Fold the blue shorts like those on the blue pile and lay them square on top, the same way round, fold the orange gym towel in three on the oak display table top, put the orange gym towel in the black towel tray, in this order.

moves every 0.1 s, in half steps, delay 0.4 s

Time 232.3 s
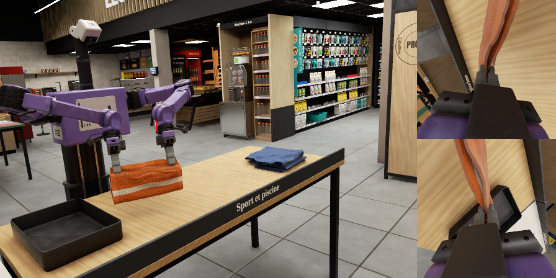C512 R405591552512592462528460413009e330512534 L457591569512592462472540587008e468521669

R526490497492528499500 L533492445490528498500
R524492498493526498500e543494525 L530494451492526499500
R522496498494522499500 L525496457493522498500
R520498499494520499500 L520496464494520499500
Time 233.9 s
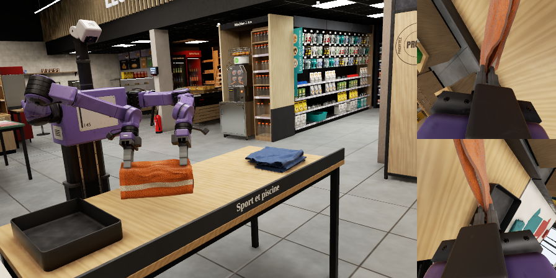C512 R416587551497587450495450414009e348507544 L470587547497587451505550587008e465531658

B500500489
B500500477
L497500497 B500500463
R495500497 B500500452
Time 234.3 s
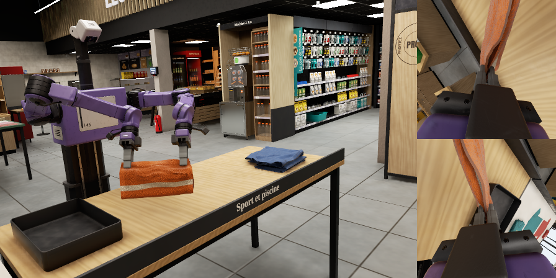C512 R416587551497587450495450414009e348507544 L470588547497587451505550587008e465531658

B500500441
L496498498 B500500433
B500500427
R497498500 L497498500 B500500423
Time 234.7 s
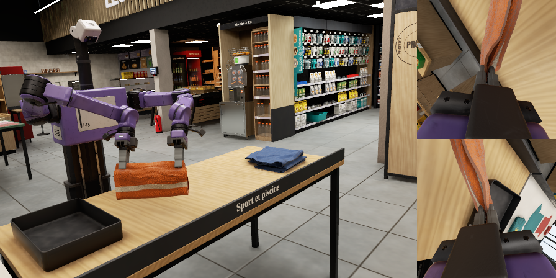C512 R410587547494586450490450414009e342507544 L464588541494587451510550586008e465531651

B500500420
R497500500500504500500 L497500500500502500500 B500500418
B500500419
B500500423
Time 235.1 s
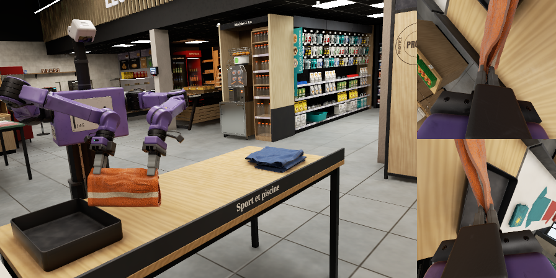C512 R388588536485586452475450417009e321507546 L440588520485587453526550583008e461531628

B500500429
L501498502 B500500436
R501498502499500498500 B500500445
L503498500 B500500456
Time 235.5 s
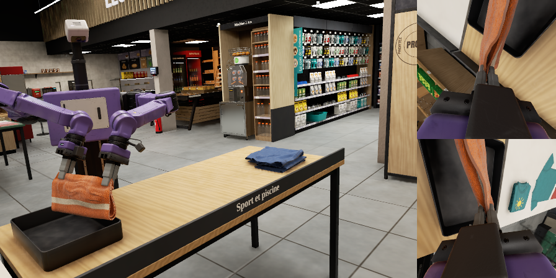C512 R358588529474587457456450426009e296507554 L405588501474587457544550575008e451531602

R503498500 L504498502 B500500468
B500500480
R506498501
L506500501
